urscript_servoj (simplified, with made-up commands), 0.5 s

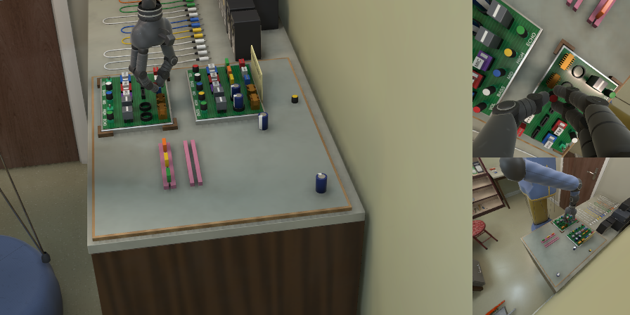R joints 112 16 -113 113 -69 14 -34, 648 24 88, -2 -4 -100, -78 -62 4, 3, tips 0 -14 177, 15 13 178, -15 10 178. Torso joints 608. Base. Camera 878 -1715 1112, -1 81 -59, 100 0 -3
servoj([1.9507, 0.2802, -1.9785, 1.9656, -1.1988, 0.2444, -0.5950])
rq_move(250)
set_thumb([0.000, -0.014, 0.177])
set_index([0.015, 0.013, 0.178])
set_middle([-0.015, 0.010, 0.178])
set_torso([0.608])
set_base([0.000, 0.000, 0.0000])

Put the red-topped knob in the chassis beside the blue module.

servoj([1.9270, 0.1308, -1.8869, 2.0746, -1.1945, 0.2333, -0.3142])
rq_move(255)
set_thumb([0.000, -0.007, 0.174])
set_index([0.015, 0.007, 0.176])
set_middle([-0.015, 0.004, 0.176])
set_base([0.000, 0.000, -0.0001])
